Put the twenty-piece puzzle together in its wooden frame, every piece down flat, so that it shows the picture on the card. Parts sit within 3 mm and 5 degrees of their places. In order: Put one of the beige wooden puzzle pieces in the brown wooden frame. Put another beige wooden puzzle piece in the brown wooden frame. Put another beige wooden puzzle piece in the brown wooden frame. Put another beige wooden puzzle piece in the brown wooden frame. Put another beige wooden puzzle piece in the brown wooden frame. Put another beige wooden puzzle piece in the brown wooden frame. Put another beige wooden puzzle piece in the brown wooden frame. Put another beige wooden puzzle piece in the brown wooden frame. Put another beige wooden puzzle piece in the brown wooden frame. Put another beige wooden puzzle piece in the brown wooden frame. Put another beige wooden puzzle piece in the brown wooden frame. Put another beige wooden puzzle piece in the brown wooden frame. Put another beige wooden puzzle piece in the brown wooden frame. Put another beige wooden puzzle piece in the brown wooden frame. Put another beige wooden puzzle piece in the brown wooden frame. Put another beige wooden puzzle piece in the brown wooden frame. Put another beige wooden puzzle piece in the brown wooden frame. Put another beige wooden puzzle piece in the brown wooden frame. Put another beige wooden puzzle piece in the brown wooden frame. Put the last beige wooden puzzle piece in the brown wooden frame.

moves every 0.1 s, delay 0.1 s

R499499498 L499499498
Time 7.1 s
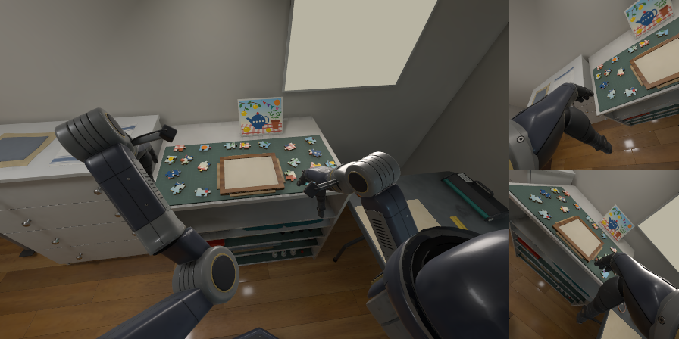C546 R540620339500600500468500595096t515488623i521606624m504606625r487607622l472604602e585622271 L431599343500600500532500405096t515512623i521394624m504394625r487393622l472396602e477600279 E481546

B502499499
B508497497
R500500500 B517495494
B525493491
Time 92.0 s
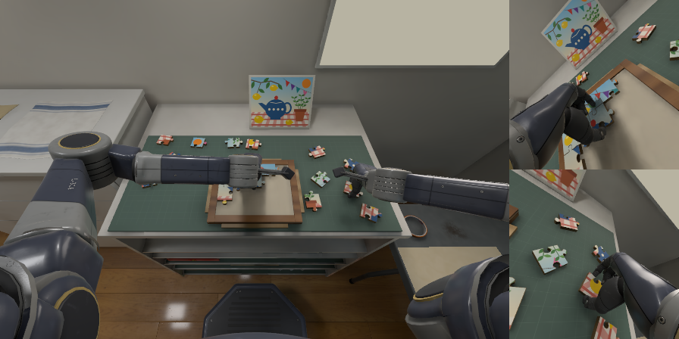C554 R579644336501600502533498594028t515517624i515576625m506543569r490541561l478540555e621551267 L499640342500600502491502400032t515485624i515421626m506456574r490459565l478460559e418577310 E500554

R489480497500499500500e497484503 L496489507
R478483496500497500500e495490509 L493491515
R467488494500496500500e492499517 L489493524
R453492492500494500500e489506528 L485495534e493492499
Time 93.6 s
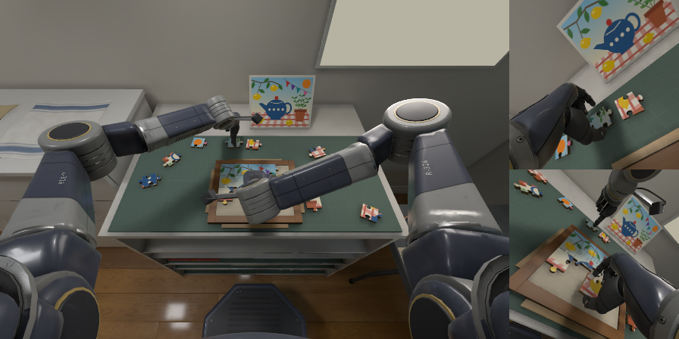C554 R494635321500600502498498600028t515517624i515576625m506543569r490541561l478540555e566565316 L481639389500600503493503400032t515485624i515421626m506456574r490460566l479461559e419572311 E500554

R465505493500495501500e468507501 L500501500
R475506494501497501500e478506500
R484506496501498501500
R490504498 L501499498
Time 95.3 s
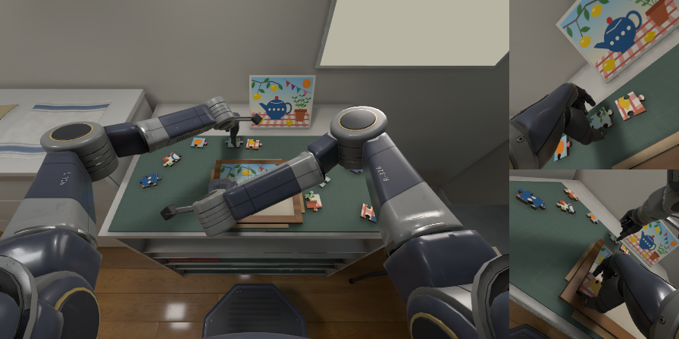C554 R474639318500600503489497599028t516517624i515577625m506543569r490541561l478540555e548569317 L481639389500600503493503400032t515485624i515421626m506456574r490460566l479461559e419572312 E500554

hold
hold
R500499499
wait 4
R501500498500498500500 L500504499
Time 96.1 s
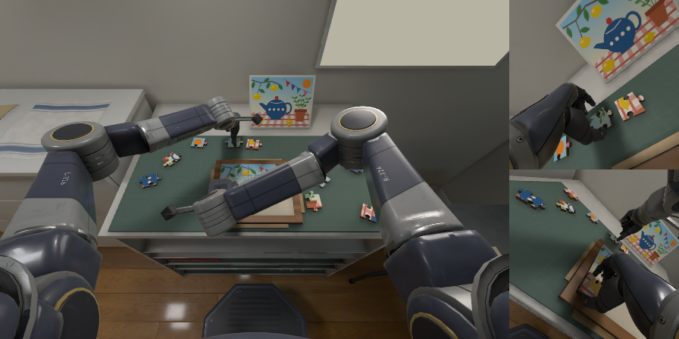C554 R474639318500600503489497599028t516517624i515577625m506543569r490541561l478540555e548569317 L481639389500600503493503400032t515485624i515421626m506456574r490460566l479461559e419572312 E500554

R502500498500496500500 L500510499
R502500498500497500500 L500512499
R501500499500498500500 L501510499
R500501499 L500507499500500499500
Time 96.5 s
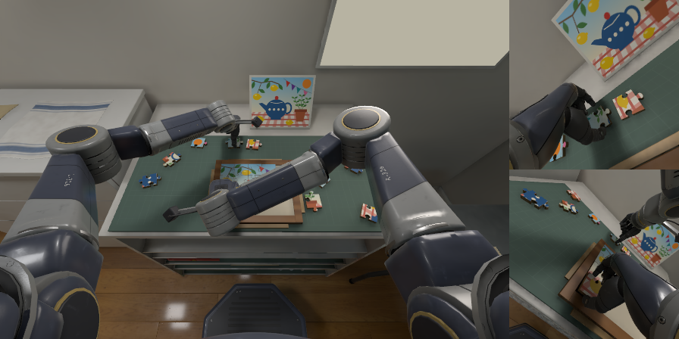C554 R474640318500600503485497599028t516517624i515577625m506543569r490541561l478540555e549569317 L481643390500600503493503400032t515485624i515421626m506456574r490460566l479461559e420574311 E500554

R500502499 L500505498
hold
R501501499 L501501499
L501500499
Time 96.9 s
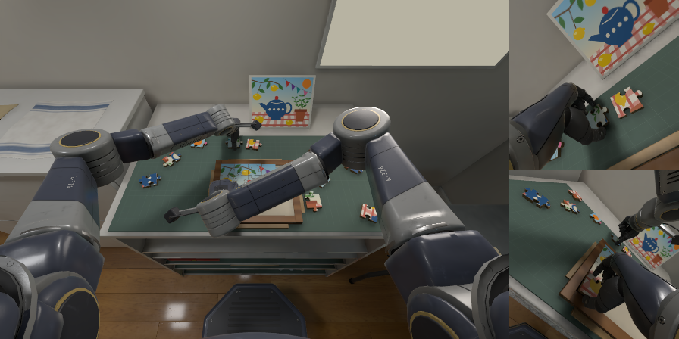C554 R474640318500600503484498599028t516517624i515577625m506543569r490541561l478540555e549569317 L481645389501600503493503400032t515485624i515421626m506456574r490460566l479461559e420576311 E500554

hold
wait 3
Rt500502500i500497500 Lt500495500i500505499
Rt500499500i500499500
Rt500499500i500502500 Li500505500
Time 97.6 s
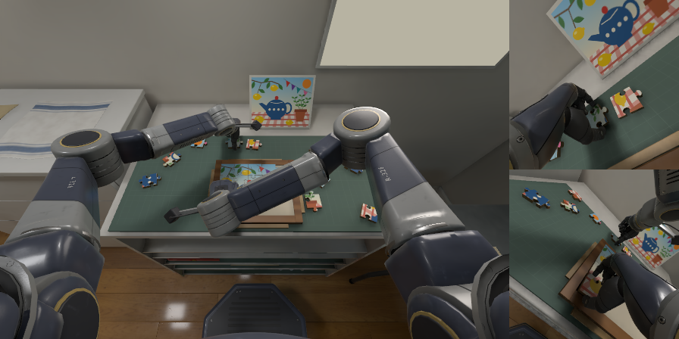C554 R474641318500600503484497599028t516517624i515577625m506543569r490541561l478540555e549569317 L481646389501600503493503400031t515485624i515422626m506456574r490460566l479461559e420576311 E500554

Rt500498500i500503500 Lt500499500i500502500
Lt500497500i501504500m500500498r500499498l500500498
Lt500496500i501505500m500500497r500500497
Lm500500497r500500497l501500497
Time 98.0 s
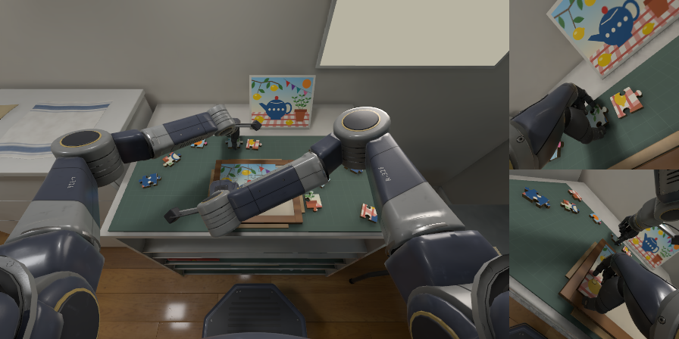C554 R474641318500600503484497599031t516515625i515578625m506543569r490541561l478540555e549569317 L481646390501600503493503400028t515483624i515424625m506456573r490460565l479461558e420576311 E500554

Lt500495499m500500497r500500497l501499498
Ri500502500 Lm500500497
Lr500499498l500499499
hold
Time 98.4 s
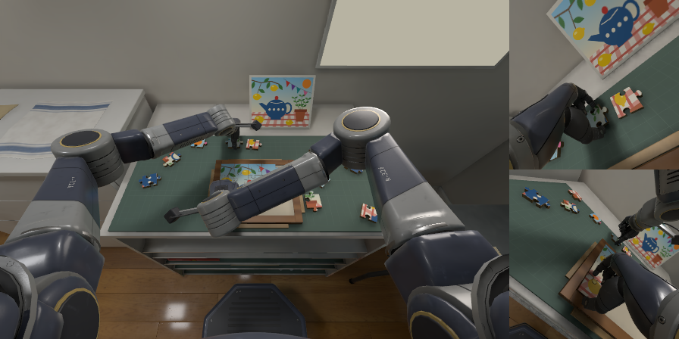C554 R474641318500600503484497599032t515515625i515579625m506543569r490541561l478540555e549569317 L481646390501600503493503400027t515483624i515424626m506456569r490459562l479460556e420576311 E500554

R500498499
R500494499
R502491500500501500500i500499500m500500502r500500502l500500501e502494501
R507489501500502500500i500499500m500500504l500500502e505492501
R515489504500506500500m500500504e512494501
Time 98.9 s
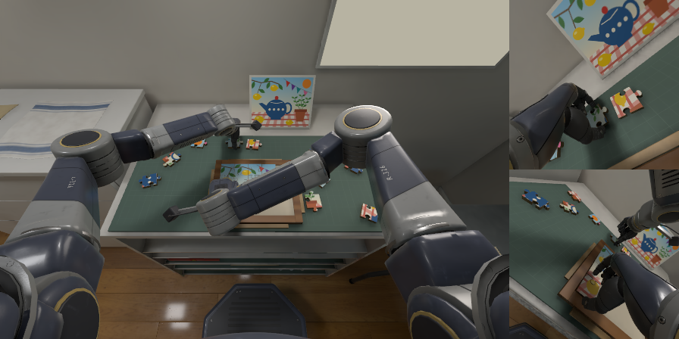C554 R474639318500600502485498599033t516514625i515580625m506543569r490541561l478540555e550568317 L481646389501600503493503400027t515483624i515424626m506456568r490459561l479460555e420576311 E500554

R525492509500511500500m500500503r500500502l500500502e518497500
R538494513500515500500m500500502r500500502e528497499
R550497518500520500500r500500502e538498497
R558499520500522500500l501500501e544497494 L501495499
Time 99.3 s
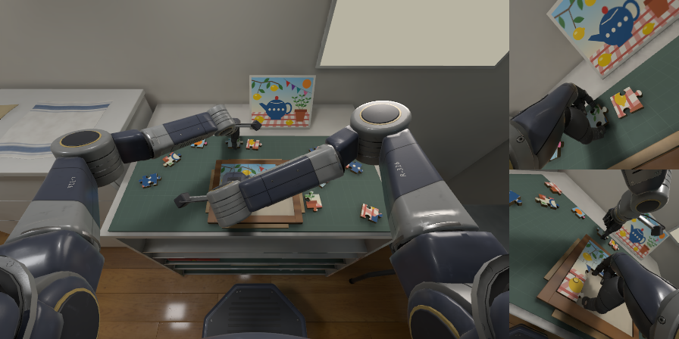C554 R486635322500600502501498600032t516514625i515579625m506543573r490541564l478540558e558566317 L481646389501600503493503400027t515483624i515424626m506456568r490459561l479460555e420576311 E500554

R560499521500522500500r500499501e545498490 L501489499
R561499522501521500500e546498486 L501483497500501501500
R561500522500519499500l500499501e546496483 L502480495500504501500
R561499522500518499500e544494480 L506481489500509500500
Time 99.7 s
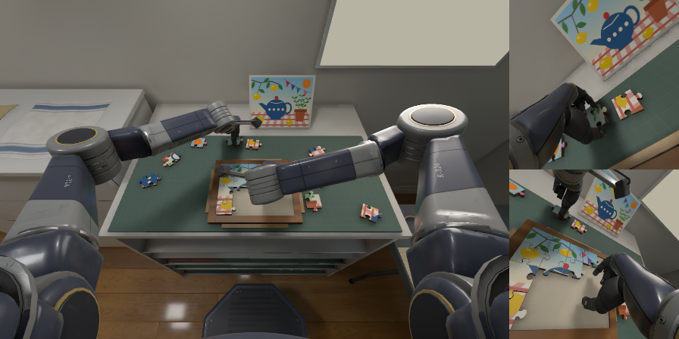C554 R512635332500600503534498594032t516514625i515579625m506543574r490540566l479540559e578565312 L481642389500600503492503400027t515483624i515424626m506456568r490459561l479460555e419574311 E500554

R560499522500517500500e540492478 L510485482500516500500
R560500522500515500500e537492476 L515489474500524500500
R560499522500513499500e534491475 L521494465500532500500
R561498522501511499500e530491474 L524497460500537500500
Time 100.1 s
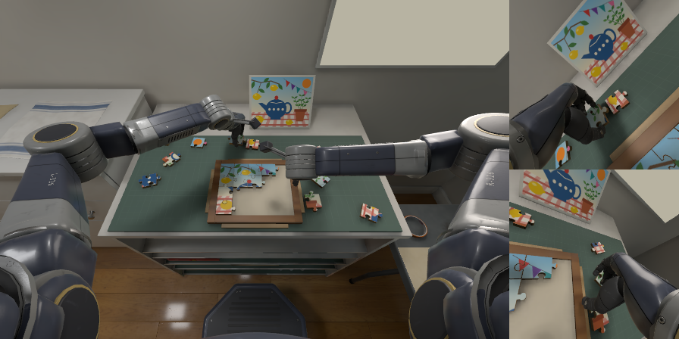C554 R539634342501600502557498582032t516514625i515579625m506543574r490540566l479539559e597562302 L486635382501600503468503405027t515483624i515424626m506456568r490459561l479460555e413571309 E500554

R561499522501510500500e527493474 L525499458499539499500t502496500i500505499
R558500521500508500500e522495476 L526500457499539499500
R554501520500506500500e517497480 L527499457500539500500
R547503518501505499500e513499485 L525500459500538500500
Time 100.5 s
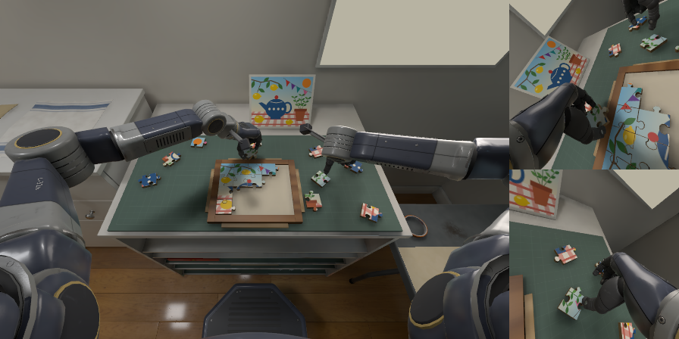C554 R567634352501600501569498572032t516514625i515579625m506543574r490540566l479539559e609558290 L497634364502600502421503438028t516483624i515425626m506456568r490459561l479460555e409572307 E500554

R538505513501503499500e508501490 L523502461499536499500t499495500
R528505510 L520504466499532499500
R520505507500501500500 L516505472499526500500
R512505504 L512506478500519500500
